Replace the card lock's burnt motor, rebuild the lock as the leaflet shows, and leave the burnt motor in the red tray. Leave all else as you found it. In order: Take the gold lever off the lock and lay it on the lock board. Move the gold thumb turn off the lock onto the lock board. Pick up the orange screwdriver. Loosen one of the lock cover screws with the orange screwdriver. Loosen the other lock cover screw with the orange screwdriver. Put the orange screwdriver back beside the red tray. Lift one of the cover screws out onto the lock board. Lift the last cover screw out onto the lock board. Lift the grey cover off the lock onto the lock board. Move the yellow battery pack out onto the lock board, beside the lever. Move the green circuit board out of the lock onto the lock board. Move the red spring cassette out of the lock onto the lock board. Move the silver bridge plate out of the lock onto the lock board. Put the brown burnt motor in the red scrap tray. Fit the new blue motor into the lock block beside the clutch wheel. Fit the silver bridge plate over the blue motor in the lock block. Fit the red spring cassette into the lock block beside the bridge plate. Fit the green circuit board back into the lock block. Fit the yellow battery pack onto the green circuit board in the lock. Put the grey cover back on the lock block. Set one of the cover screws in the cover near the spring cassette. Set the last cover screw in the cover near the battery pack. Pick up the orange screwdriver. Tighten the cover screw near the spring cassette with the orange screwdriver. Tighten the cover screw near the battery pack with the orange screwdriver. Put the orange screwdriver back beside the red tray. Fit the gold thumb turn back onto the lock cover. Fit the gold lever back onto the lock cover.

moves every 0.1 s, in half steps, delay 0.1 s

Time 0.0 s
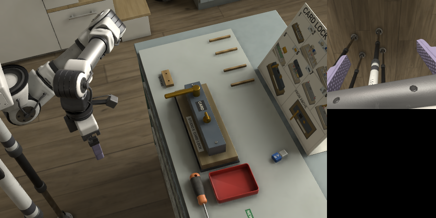C550 R429728417500600499543499410110e439700502

hold
R500494500
R500482500e500482500
R500464500e500464500
R500452500e500454500
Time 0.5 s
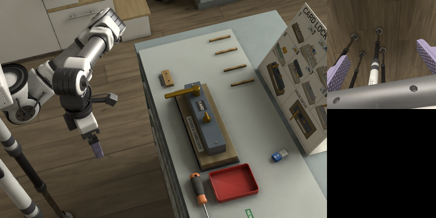C550 R429724417500600499543499410110e439696502

R500450500e499454498
R500456500e501458498
R500460500e500458500
R500466500e501460502
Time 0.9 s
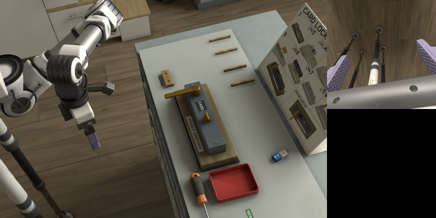C550 R429714417500600499543499410110e439686502

R500480500e501474502
hold
hold
hold
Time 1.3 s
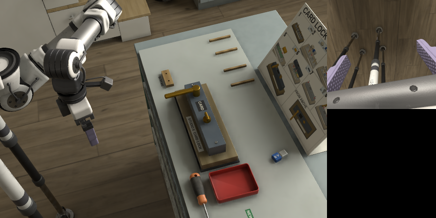C550 R429712417500600499543499410110e439683502

hold
hold
R500500500 B505500497
B517501489
B532501479
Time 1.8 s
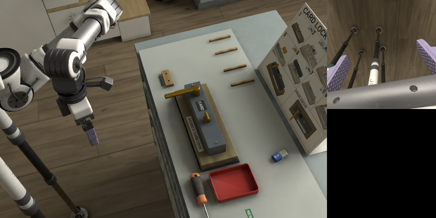C550 R430711417500600499542499409110e440683502

B545501471
B555501465
B560501462
B560500461
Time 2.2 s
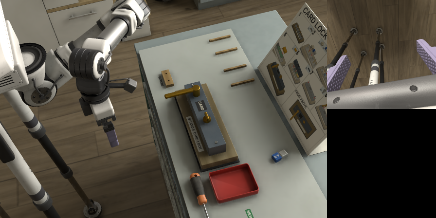C550 R449712415500600499533499406110e468683498

B556500464
B548501469
B536501476
B522500485
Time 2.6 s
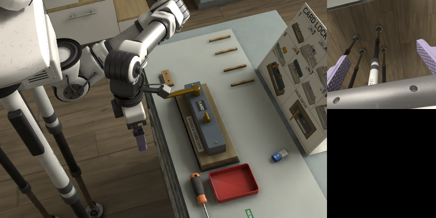C550 R466712411500600499524499403110e493683492

hold
hold
hold
hold
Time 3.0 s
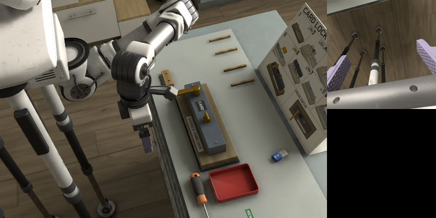C550 R466712410500600499523499403110e495683491

hold
hold
hold
R511512526500500500492e492510535
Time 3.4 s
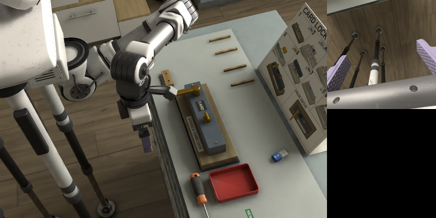C550 R467712410500600499523499403110e495683491

R526528555500500500480e475510574
R535538576e458510605
R538542586500500500468e446512612
R540544588e433512612
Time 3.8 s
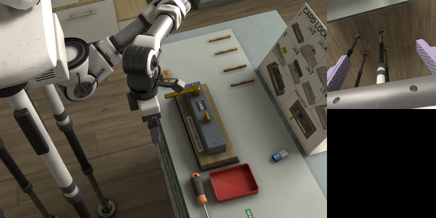C550 R474719424500600499523499403095e487686511

R542544589502500501471e434522602
R542542589e429520590
R542544589500500500488e424524585
R540544588e416516578
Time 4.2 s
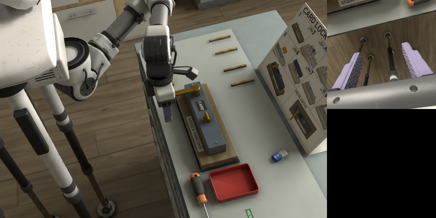C550 R483729443500600499523499403054e472691531

R540544588500500500490e423526566
R542544589e424520556
R542544589e424514547
R542544589e433522539
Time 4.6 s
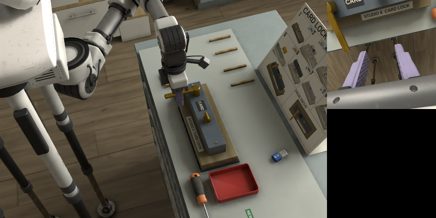C550 R492738462500600499523499403044e455695544

R540544588e445542534
R542544589e451542528
R540542586e456540523
R535536574
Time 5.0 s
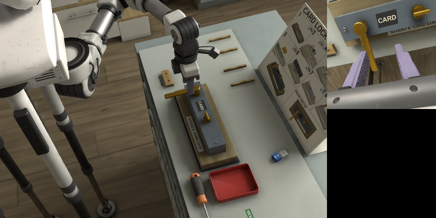C550 R500748481500600499523499403044e443704551

R529530560
R517518534
hold
hold
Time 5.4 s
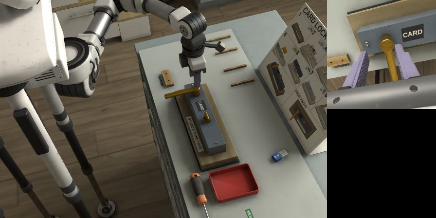C550 R504752490500600499523499403044e440707552

hold
R500500500502500501500
hold
R502512494
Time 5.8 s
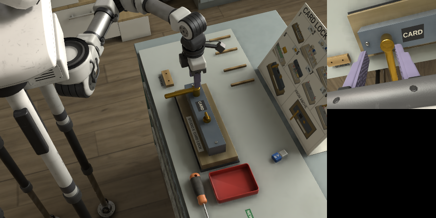C550 R504752489500600500523500403044e440707552

R502532484500498500500
R502546484
R501548490
R499540498
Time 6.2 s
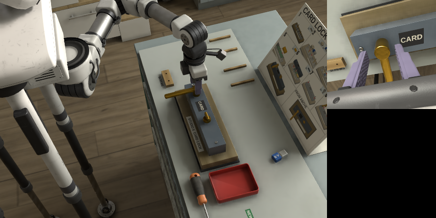C550 R505760487499600500524500403044e442711552

R500526500
R500514500
R500506500
hold
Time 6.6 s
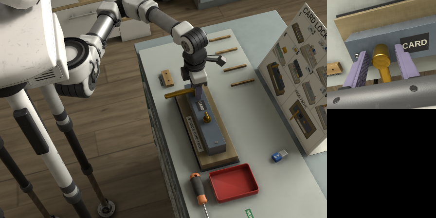C550 R505764487500600500524500403044e442713552

hold
R500500500500500500473
hold
hold
hold
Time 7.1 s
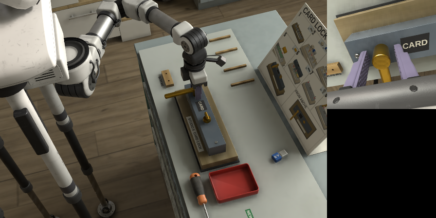C550 R505764487500600500524500403027e442713552

hold
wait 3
R500494500
R500488500
R500480500
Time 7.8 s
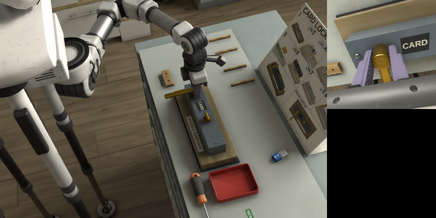C550 R505764487500600500524500403025e442712552

R500476500
R500482500500500500500
R499484502
R499490502
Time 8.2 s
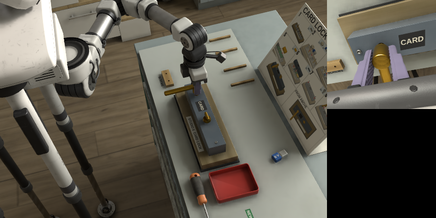C550 R505760487500600500524500403025e442711552

hold
hold
R518482503502484501500
R540468507504466501500
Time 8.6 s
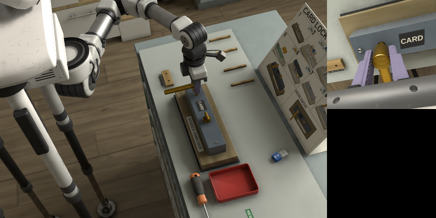C550 R505759487500600500525500403025e442710552

R571484512508440500500
R598508515513418497500
R610522516516406496500
R612524517514404494500
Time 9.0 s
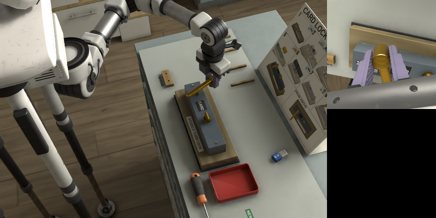C550 R524757490497600508574507433025e457703544

R611522519515404490500
R611522519518406488500
R609528518518408486500
R601538516516414486500
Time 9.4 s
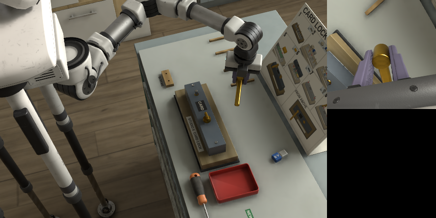C550 R548762494495598517600505497025e474702532

R566562510510444488500
R528584506504476493500
R506582502
R500562500e504538499
